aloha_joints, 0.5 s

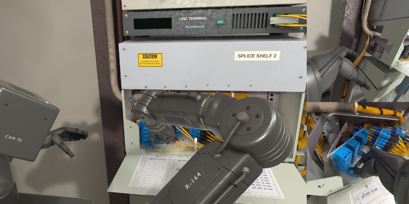R joints -17 134 41 123 95 -63 117, 480 -192 25, 25 40 -88, 73 -68 -9, 0, tips 9 32 104, 14 49 105, 5 38 53, -9 36 47, -18 35 43. L joints 42 40 -19 131 66 -59 69, 466 62 10, 5 -89 -46, -95 10 -28, 81, tips 13 10 103, 18 -89 104, 3 -89 105, -11 -90 102, -24 -88 86. Torso joints 493. Camera -257 -323 397, 94 17 -30, 17 -99 -3
[0.734, 0.702, -0.328, 2.282, 1.160, -1.033, 1.197, 1.00, 0.013, 0.010, 0.103, 0.018, -0.089, 0.104, 0.003, -0.089, 0.105, -0.011, -0.090, 0.102, -0.024, -0.088, 0.086, -0.294, 2.337, 0.713, 2.144, 1.659, -1.103, 2.049, 0.00, 0.009, 0.032, 0.104, 0.014, 0.049, 0.105, 0.005, 0.038, 0.053, -0.009, 0.036, 0.047, -0.018, 0.035, 0.043, 0.493]

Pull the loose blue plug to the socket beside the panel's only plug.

[0.734, 0.702, -0.328, 2.282, 1.160, -1.033, 1.197, 1.00, 0.013, 0.010, 0.103, 0.018, -0.089, 0.104, 0.003, -0.089, 0.105, -0.011, -0.090, 0.102, -0.024, -0.088, 0.086, -0.311, 2.345, 0.717, 2.127, 1.659, -1.088, 2.031, 0.00, 0.012, 0.043, 0.101, 0.016, 0.037, 0.101, 0.005, 0.038, 0.053, -0.009, 0.036, 0.046, -0.018, 0.035, 0.043, 0.493]
